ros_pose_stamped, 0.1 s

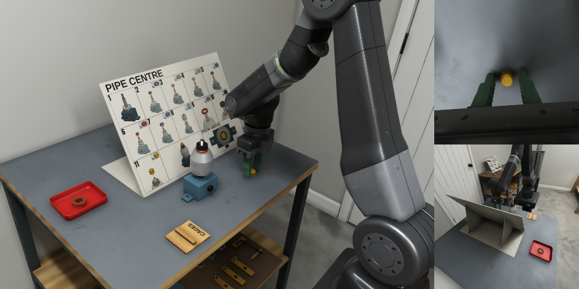R 481 -155 15, 0 0 -100, 0 -100 0, 35. Base. Camera 12 556 598, 56 -65 -51, -74 -67 5
pose: {position: {x: 0.4811, y: -0.1552, z: 0.0155}, orientation: {x: -1.000, y: -0.001, z: 0.002, w: 0.000}}
gripper: {position: 0.0350}
base: {forward: 0.0000, left: 0.0000, turn_left: 0.000}

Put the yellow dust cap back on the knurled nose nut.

pose: {position: {x: 0.4806, y: -0.1552, z: 0.0158}, orientation: {x: -1.000, y: -0.004, z: 0.000, w: 0.002}}
base: {forward: -0.0001, left: -0.0002, turn_left: 0.000}
